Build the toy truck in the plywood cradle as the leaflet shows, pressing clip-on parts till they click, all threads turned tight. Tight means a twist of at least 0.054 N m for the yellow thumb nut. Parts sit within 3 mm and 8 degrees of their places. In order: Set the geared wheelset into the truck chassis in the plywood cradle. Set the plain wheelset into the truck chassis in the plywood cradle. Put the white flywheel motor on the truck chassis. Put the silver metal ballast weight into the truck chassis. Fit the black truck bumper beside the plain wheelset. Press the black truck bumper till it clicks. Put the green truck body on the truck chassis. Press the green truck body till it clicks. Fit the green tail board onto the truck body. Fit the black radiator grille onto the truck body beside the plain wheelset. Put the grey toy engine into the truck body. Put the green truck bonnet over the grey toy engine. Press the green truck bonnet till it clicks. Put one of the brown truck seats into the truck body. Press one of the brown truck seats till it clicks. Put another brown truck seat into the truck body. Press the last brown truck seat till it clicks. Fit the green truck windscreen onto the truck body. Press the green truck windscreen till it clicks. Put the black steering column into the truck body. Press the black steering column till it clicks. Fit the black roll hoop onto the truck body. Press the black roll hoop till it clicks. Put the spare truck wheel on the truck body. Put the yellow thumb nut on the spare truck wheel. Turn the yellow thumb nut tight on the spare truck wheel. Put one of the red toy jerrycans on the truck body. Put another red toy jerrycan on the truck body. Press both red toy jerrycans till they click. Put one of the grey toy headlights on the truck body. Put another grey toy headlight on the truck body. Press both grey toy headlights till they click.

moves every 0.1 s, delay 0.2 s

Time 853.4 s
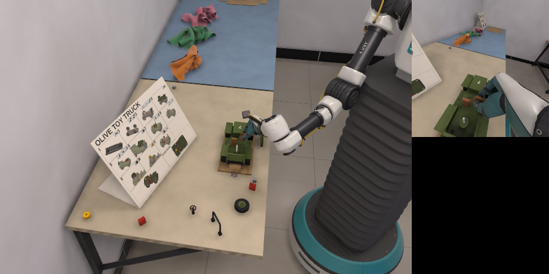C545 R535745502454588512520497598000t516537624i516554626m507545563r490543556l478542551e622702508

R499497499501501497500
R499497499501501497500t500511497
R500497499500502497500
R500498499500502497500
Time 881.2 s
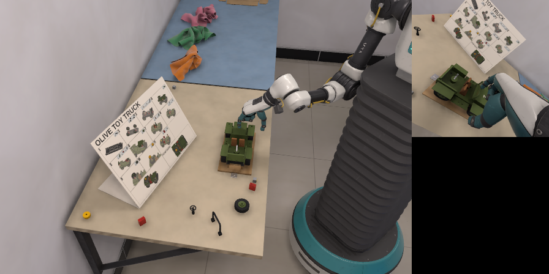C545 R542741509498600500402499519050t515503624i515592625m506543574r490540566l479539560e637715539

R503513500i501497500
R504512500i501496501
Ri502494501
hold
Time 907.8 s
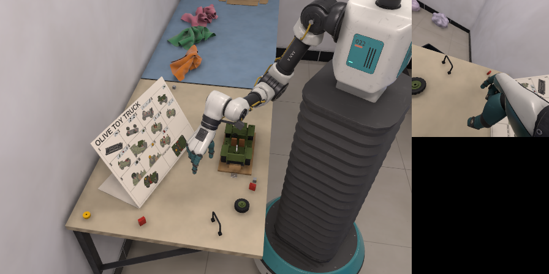C545 R493740463500600500437500423053t515500625i515593626m507544575r490541567l478539559e566711536

hold
hold
hold
hold
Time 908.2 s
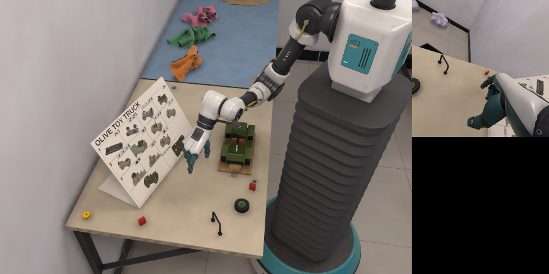C545 R492739463499600500437500423053t515500625i515593626m507544575r490541567l478539559e561711536

hold
hold
hold
hold
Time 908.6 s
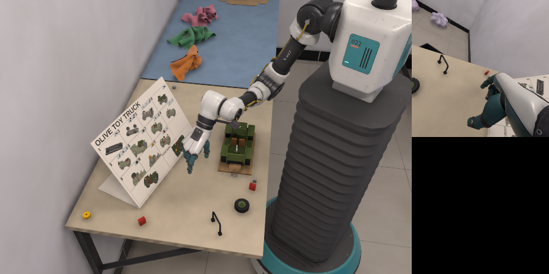C545 R491740463500600500437500423053t515500625i515593626m507544575r490541567l478539559e561711536

hold
R503500494500496500500
R505502488500492500500
R507503480500487500500
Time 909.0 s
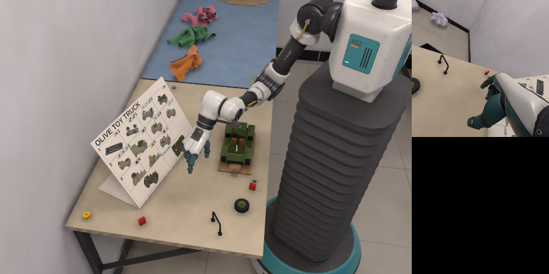C545 R492740462500600500438500422053t515500625i515593626m507544575r490541567l478539559e561711536

R509504476500483500500
R510505473500481500500
R511506473500481500500
R511505472500481500500
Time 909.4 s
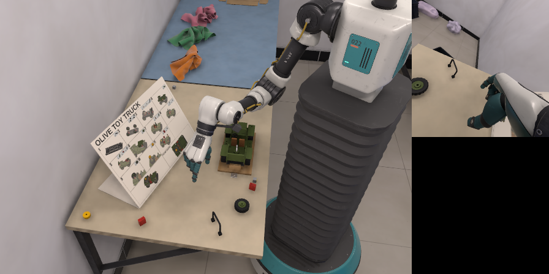C545 R494742455500600500453500412053t515500625i515593626m507544575r490541567l478539559e561712530

R511505473500481500500
R510505473499481500500
R511506473499481500500
R511505473500481500500
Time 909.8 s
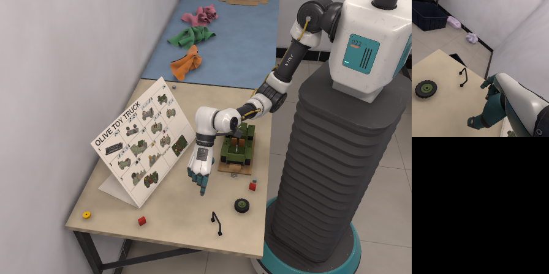C545 R498745442500600500482500402053t515500625i515593626m507544575r490541567l478539559e560712516

R511505473500481500500
R511505472500480500500
R511505473500481500500
R510504474500482500500
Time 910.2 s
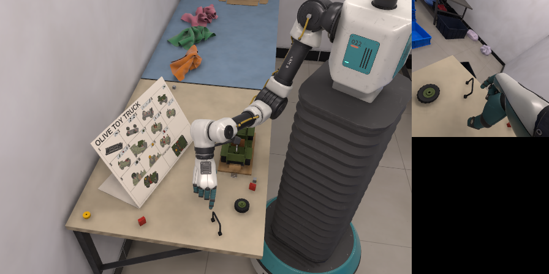C545 R501748432500600500505500400053t515500625i515593626m507544575r490541567l478539559e558710507

R510504476500483500500
R509503479499485500500
R507502485499489500500
R504500493500494500500
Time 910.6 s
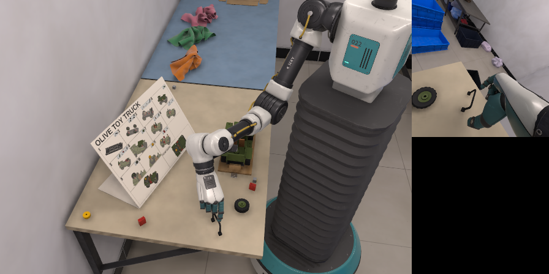C545 R505750422500600500531500405053t515500625i515593626m507544575r490541567l478539559e556705495

R503498498
hold
hold
hold
